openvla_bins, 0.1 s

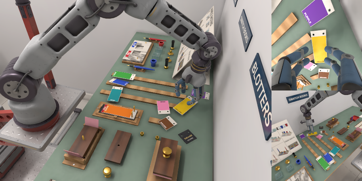R 222 25 881, -12 72 68, 63 58 -51, 43, tips 18 -29 146, 18 29 147, -18 29 147, -18 -29 147. Base. Camera 1498, 0 -76 -65

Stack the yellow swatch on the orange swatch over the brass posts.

131 130 130 128 125 127 88 128 128 128 128 128 128 128 128 128 128 128 128 128 128 128
